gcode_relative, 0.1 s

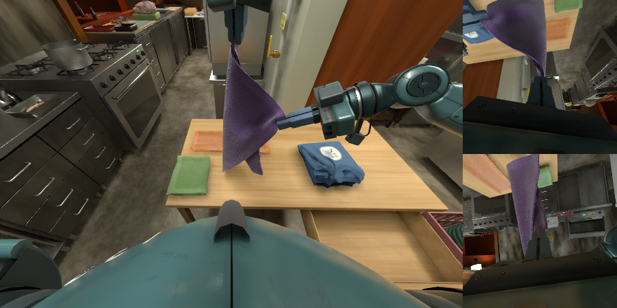R 396 -118 1129, 18 86 -47, -98 14 -11, 3. L 451 -8 1284, 59 -3 -81, 33 92 20, 3. Base. Head 0 49. Camera 107 0 1349, 66 0 -75, 0 -100 0

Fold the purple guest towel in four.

T1 G91 G1 X-1.5 Y-6.6 Z5.2 A-2.2 B-0.7 C-1.6 S2.6
T2 G91 G1 X-2.9 Y2.2 Z-1.0 A0.5 B-0.4 C-2.4 S0.0
